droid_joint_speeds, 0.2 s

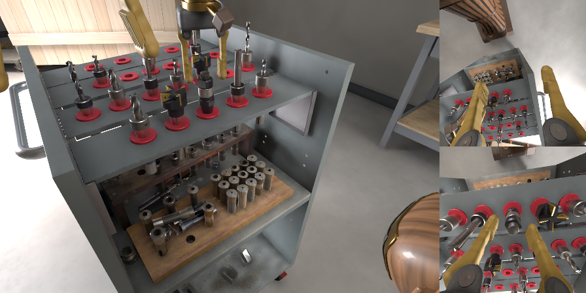R joints 113 1 61 45 -55 -87 60, 598 -60 441, 0 0 -100, 38 92 0, 53. L joints 155 32 49 102 -39 -87 48, 392 184 583, -3 0 -100, 0 100 0, 100. Torso joints 377. Camera 152 210 654, 65 -44 -62, -57 -82 -2

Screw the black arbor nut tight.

[0.26, 0.13, 0.13, 0.20, 0.02, -0.21, 0.09, 0.41, 0.00, -0.01, 0.00, 0.00, 0.00, 0.00, 0.00, 0.00, 0.001]
